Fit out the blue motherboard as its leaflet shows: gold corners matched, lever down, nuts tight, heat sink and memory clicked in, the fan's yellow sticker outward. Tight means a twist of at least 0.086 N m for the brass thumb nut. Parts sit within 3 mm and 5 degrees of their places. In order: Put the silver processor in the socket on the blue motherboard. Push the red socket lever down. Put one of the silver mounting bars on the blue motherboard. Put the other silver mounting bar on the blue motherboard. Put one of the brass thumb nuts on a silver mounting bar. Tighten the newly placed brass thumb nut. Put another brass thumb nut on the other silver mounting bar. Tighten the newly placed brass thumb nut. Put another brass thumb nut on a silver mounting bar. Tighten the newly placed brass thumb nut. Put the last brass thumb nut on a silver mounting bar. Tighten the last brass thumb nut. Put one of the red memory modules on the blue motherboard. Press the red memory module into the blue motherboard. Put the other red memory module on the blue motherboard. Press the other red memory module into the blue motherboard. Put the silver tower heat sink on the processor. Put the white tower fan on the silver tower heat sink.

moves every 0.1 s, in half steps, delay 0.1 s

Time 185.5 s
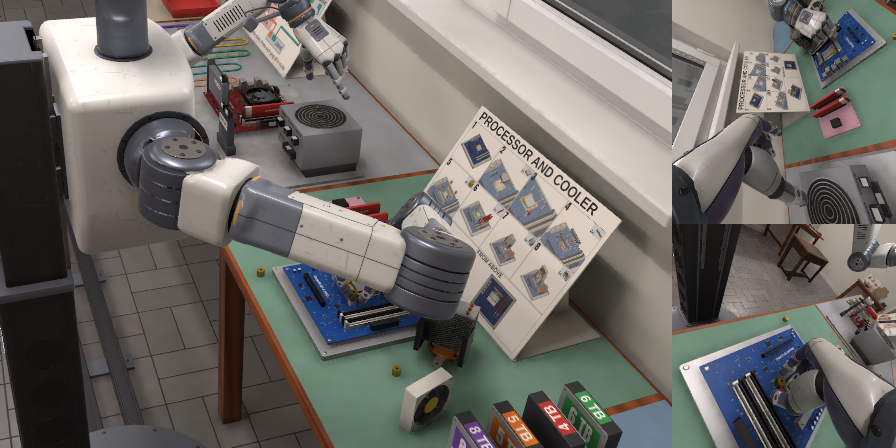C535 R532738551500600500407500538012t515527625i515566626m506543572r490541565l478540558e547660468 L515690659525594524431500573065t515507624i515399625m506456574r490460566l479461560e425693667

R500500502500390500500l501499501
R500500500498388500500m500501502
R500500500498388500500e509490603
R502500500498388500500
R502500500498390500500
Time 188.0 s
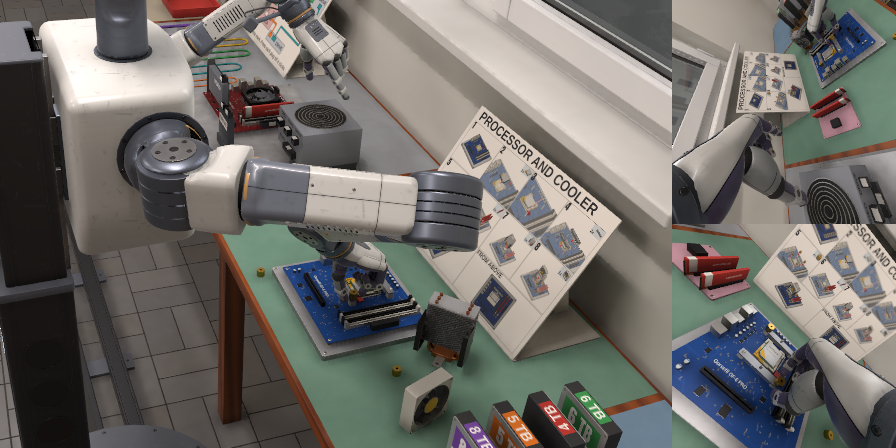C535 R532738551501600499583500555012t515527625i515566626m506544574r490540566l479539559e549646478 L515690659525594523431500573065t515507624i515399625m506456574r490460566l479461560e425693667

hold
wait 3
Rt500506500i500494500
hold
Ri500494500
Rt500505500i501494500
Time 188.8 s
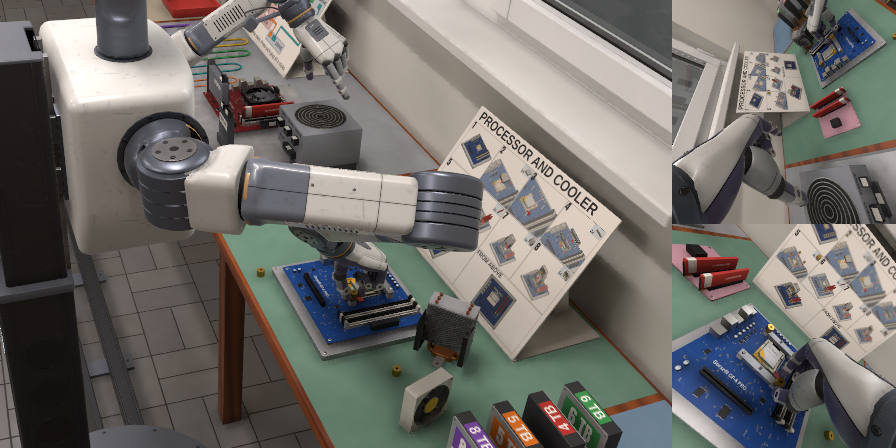C535 R532738551500600499584500555005t515532625i515560626m506544574r490540566l479539559e549646478 L515690659525594523431500573065t515507624i515399625m506456574r490460566l479461560e425693667

Rt499500500i501494500
Rt500503499i501496499
Rt500508497i501492497m500500497r500500497l500500498
Rt501509497i501493497
R500500500500506500500t500510497i501491497m500500497l501500497e500512498
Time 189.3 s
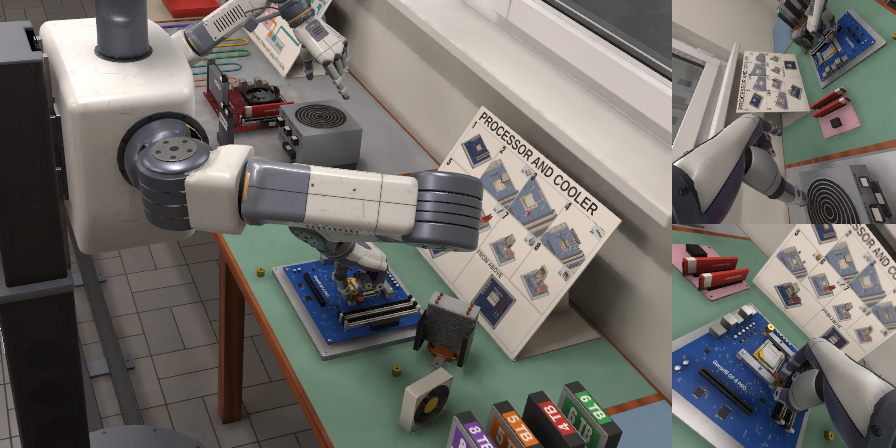C535 R532738551500600499584500555003t515533624i516559626m506544572r491540564l479539558e549646478 L515690659525594523431500573065t515507624i515399625m506456574r490460566l479461560e425693667

R500498500500528500500m500500497r500500497e500538502
R500500500500552500500t500507498i501493498m500500497l501501498
R500500500500578500500t501506499i501495499m500500497r500500497l500501498
R500500500500596498500r499501498e502548579
R500500500500604498500t502507499
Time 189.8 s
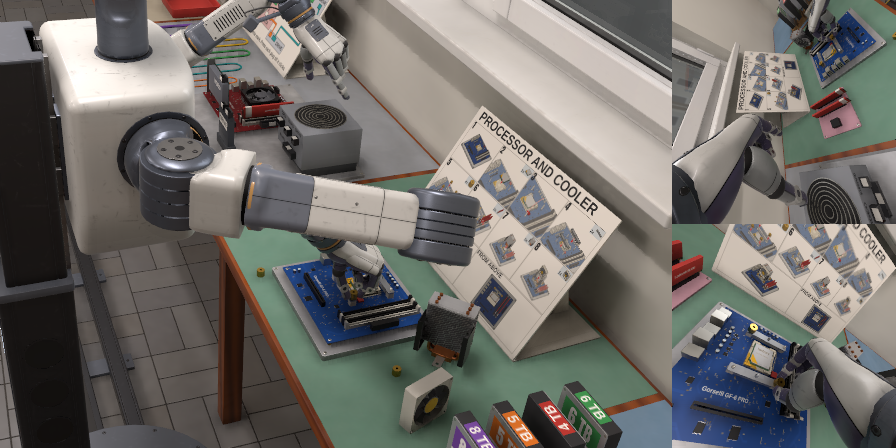C535 R532738551500600500600500505003t514533625i516558626m507544568r490540560l479540555e550658487 L515690659525594523431500573065t515507624i515399625m506456574r490460566l479461560e425693667

R500500502498606500500t502508498i500494498e496518585
R500500502498604500500t503508498i501493498m500500499e497472590
R500500502499604498500t503509498r500501499l500500499e494450589
R500500500499606498500i501492497m500500498e494458562
R502500500500606500500m500500498r500501498l500501498e493482537
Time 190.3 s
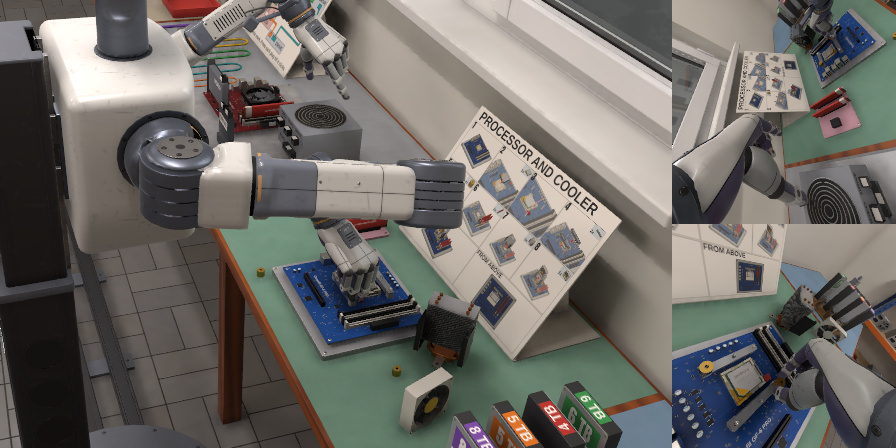C535 R532738551501600499562499422002t514534625i516558626m507544567r490542559l478540554e548654507 L515690660525594523431500573065t515507624i515399625m506456574r490460566l479461560e425693667

R502500500502606500500
R502500500502604500500m500500498
R502500500500606500500
R502500500500604500500e504518472
R502500500502604500500
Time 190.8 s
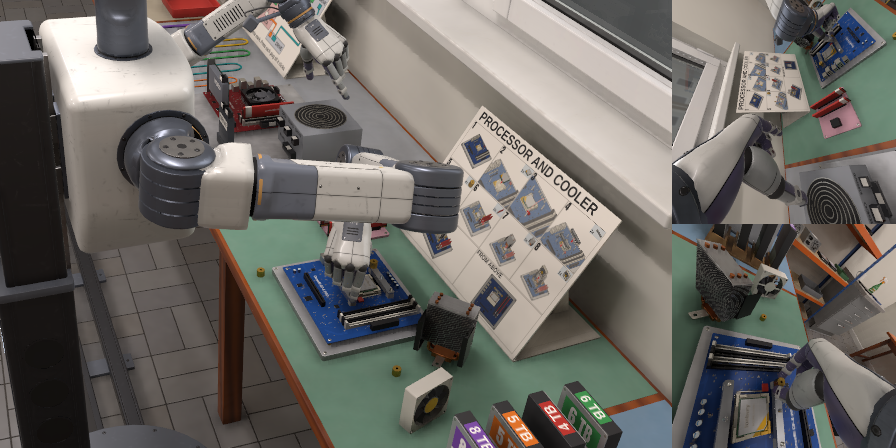C535 R532738551501600499471499404002t514534625i516558626m507544564r490542558l478541552e549659505 L515690659525594523431500573065t515507624i515399625m506456574r490460566l479461560e425693667

R502500500502604500500
R502500499502606500500t504509498
R502500499500604500500
R502500499500606498500e497522417
R502500499502604499500
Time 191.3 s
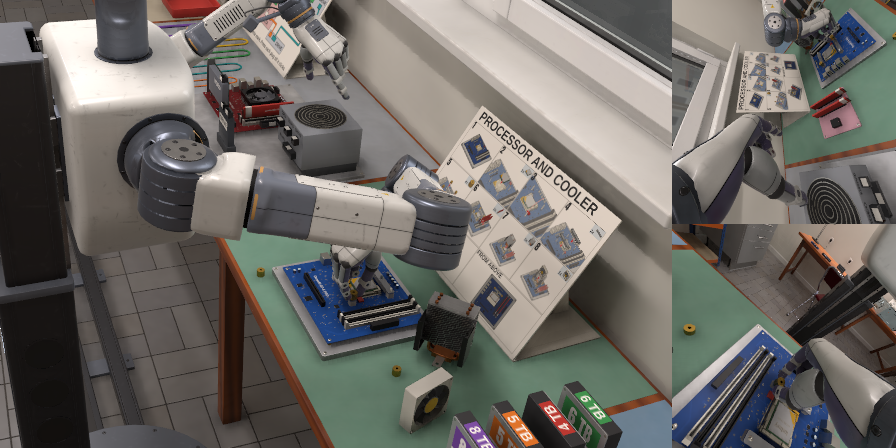C535 R532738551501600499406500467002t515534625i516559626m507544564r490542558l478541552e549664488 L515690660525594523431500573065t515507624i515399625m506456574r490460566l479461560e425693667

R502500499502604499500
R502500499502606499500
R502500499502606499500
R500500498502604499500
R500500498502604499500
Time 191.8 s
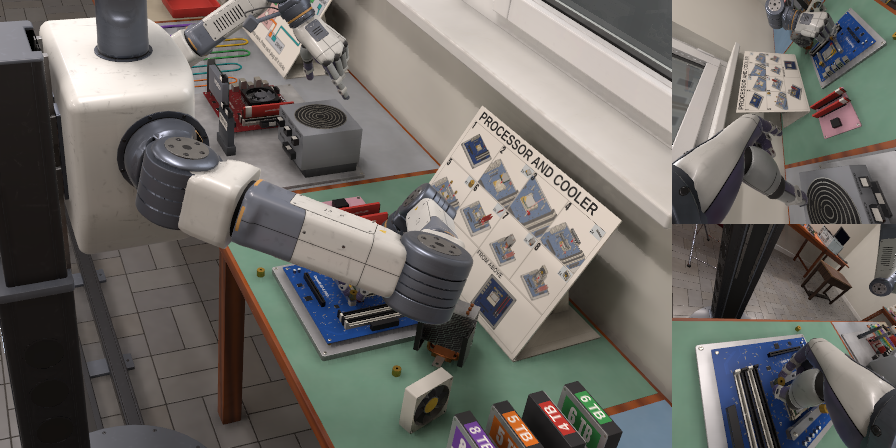C535 R532738551501600498418501557002t515535625i516559626m507544564r490542558l478541552e545665464 L515690659525594523431500573065t515507624i515399625m506456574r490460566l479461560e425693667

R500500498502600499500e477476431
R500500498502584499500
R500500498502560499500
R500500500502530499500
hold
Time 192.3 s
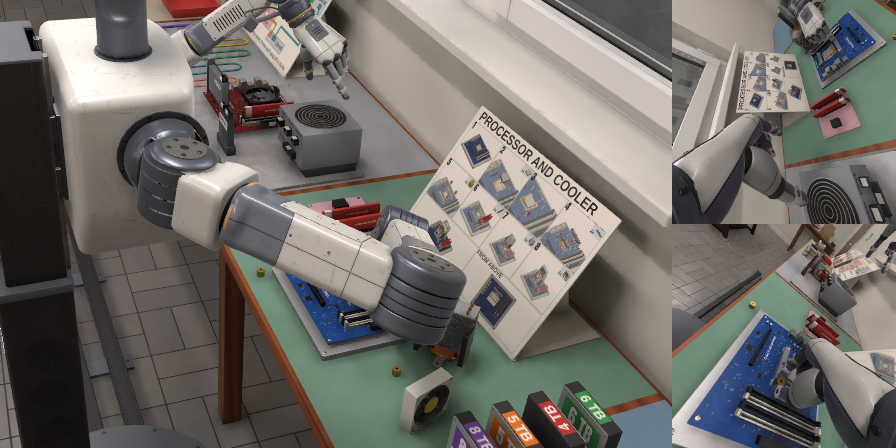C535 R532738551500600499468501595002t516535625i516559626m507544564r490542558l478541552e541660453 L515690659525594523431500573065t515507624i515399625m506456574r490460566l479461560e425693667

hold
R498500500500500500500t503507498i501492498
Rt501503499i500496499
Rt500499500i500501500
Rt500498500i500503500
Rt500496500i499505500
Rt500493499i499507499m500500502r500500502l500500502
Rt500495499i500505499r500498503l500500503
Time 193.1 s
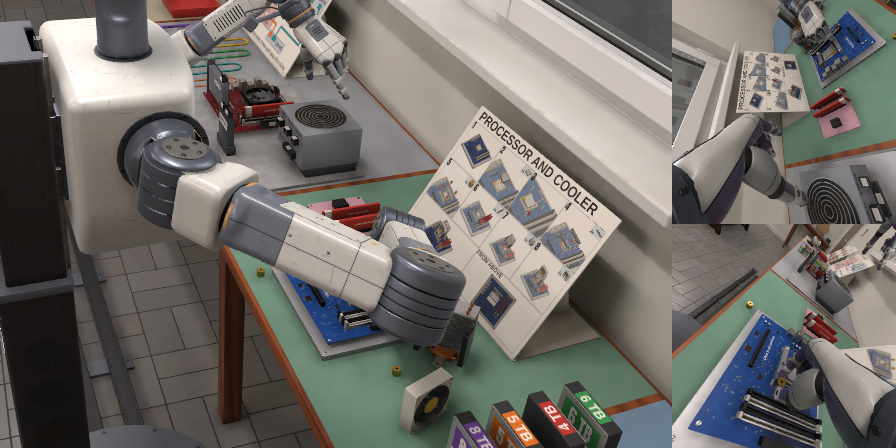C535 R532738551500600499469501595007t515531625i515563626m507544564r490542558l478541552e541660453 L515690659525594523431500573065t515507624i515399625m506456574r490460566l479461560e425693667

Ri500502500m500499507r500497504l501498505
Rm500500505r500498504
R502498500500482500500i500499500m499500504r500500502
R502500500500458500500m499500502r500500502l500500502
R502500500500430500500m500500502r500500502l500500502
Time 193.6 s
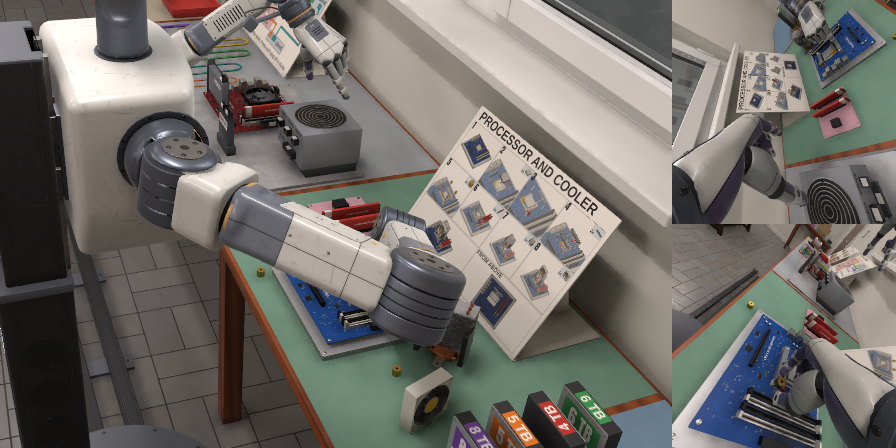C535 R532738551501600499456501590013t515527624i515566625m506543571r490540563l479539558e542661455 L515690659525594523431500573065t515507624i515399625m506456574r490460566l479461560e425693667

R500500500500410500500t500501500m500500502r500500502
R500500502500398502500m500500502
R500500502500392502500m500500502r500501501
R500500500500390502500
R500500500498390500500
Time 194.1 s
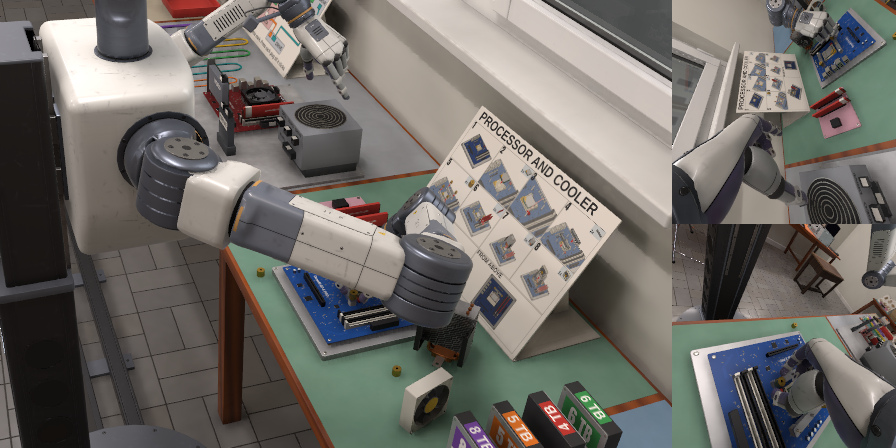C535 R532738551500600500405500530012t515528624i515566625m506543574r490540566l479539559e547665473 L515690659525594524431500573065t515507624i515399625m506456574r490460566l479461560e425693667

R500500500498388500500e515488604
R502500500498388500500
R502500500498388500500
R502500500499388498500
R502500500499388498500
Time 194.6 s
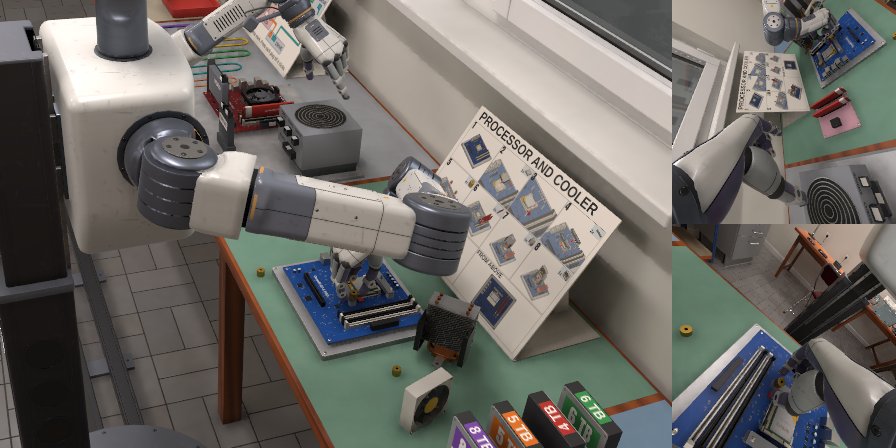C535 R532738551500600500430500429012t515528624i515566625m506543574r490540566l479539559e549663497 L515690659525594523431500573065t515507624i515399625m506456574r490460566l479461560e425693667

R500500500499388498500e497462567
R500500500498390500500e496446559
R502500500498390500500
R502500500500388500500
R500500500500390500500
